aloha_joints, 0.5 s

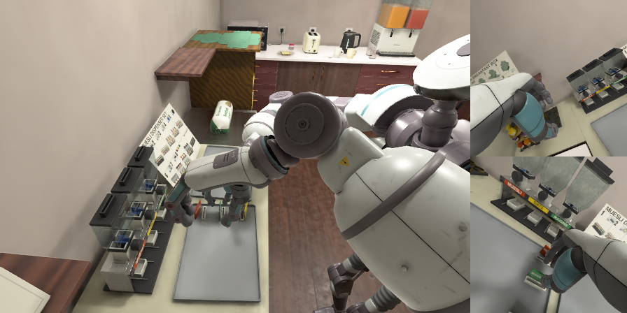R joints 79 59 -73 123 -142 81 -105, 653 -235 92, 1 0 -100, 98 -20 1, 27, tips 22 34 153, 33 82 154, 9 82 155. L joints 125 54 -80 109 76 -77 46, 716 187 492, 16 -3 -99, -97 20 -16, 50, tips 21 -23 153, 34 -93 154, 9 -93 154. Torso joints 520. Base. Camera 727 517 867, -15 -79 -59, -98 18 1
[2.187, 0.939, -1.391, 1.902, 1.324, -1.342, 0.795, 0.42, 0.021, -0.023, 0.153, 0.034, -0.093, 0.154, 0.009, -0.093, 0.154, 1.381, 1.029, -1.269, 2.139, -2.472, 1.410, -1.826, 0.23, 0.022, 0.034, 0.153, 0.033, 0.082, 0.154, 0.009, 0.082, 0.155, 0.520, 0.000, 0.000, 0.000]

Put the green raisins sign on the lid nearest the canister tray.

[2.187, 0.938, -1.391, 1.902, 1.324, -1.342, 0.795, 0.42, 0.021, -0.023, 0.153, 0.034, -0.093, 0.154, 0.009, -0.093, 0.154, 1.376, 1.023, -1.275, 2.136, -2.480, 1.412, -1.826, 0.22, 0.022, 0.036, 0.153, 0.033, 0.080, 0.154, 0.009, 0.079, 0.154, 0.520, 0.000, 0.000, 0.000]
